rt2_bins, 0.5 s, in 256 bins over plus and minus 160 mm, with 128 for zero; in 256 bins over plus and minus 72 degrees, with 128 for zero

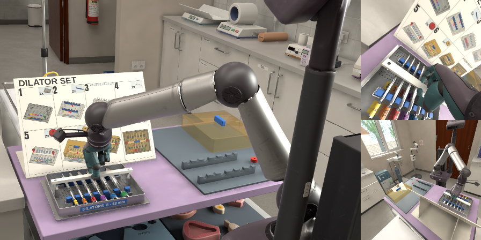R 460 389 49, -13 -8 -99, 98 -12 -12, 7, tips 18 31 106, 19 62 108, 6 45 62, -10 42 56, -22 42 51. Base. Camera -605 758 679, 80 -47 -36, -48 -87 8

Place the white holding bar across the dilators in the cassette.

0 127 126 128 131 118 134 255 128 128 128 128 128 128 128 128 128 128 128 128 128 128 128 128 128 128
